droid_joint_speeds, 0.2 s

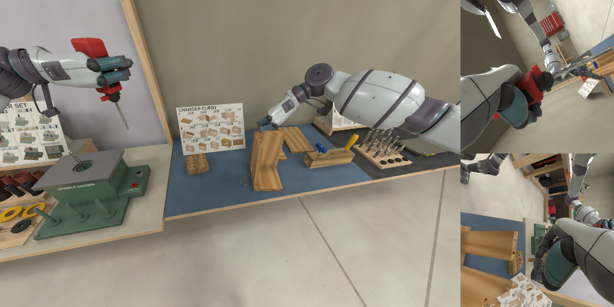R joints 103 63 -75 97 129 -66 -120, 734 -250 1104, 56 40 -72, -63 78 -6, 0, tips 24 45 134, 27 67 136, 9 56 78. L joints 78 57 -31 108 -37 50 46, 700 153 1352, 70 -71 -2, 71 70 -11, 0, tips 13 -57 141, 27 -38 131, 8 -44 97. Torso joints 474. Base. Head -11 41. Camera 202 -16 1443, 74 -14 -65, -19 -98 0

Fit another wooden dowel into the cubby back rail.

[-0.32, 0.20, 0.07, 0.15, 0.25, 0.46, -0.08, 1.00, 0.000, 0.000, 0.000, 0.000, 0.000, 0.000, 0.000, 0.000, 0.000, 0.00, 0.00, 0.00, 0.00, 0.00, 0.00, 0.00, 1.00, 0.000, 0.000, 0.000, 0.000, 0.000, 0.000, 0.000, 0.000, 0.000, 0.000, 0.000, 0.000, 0.00, 0.00, 0.00]
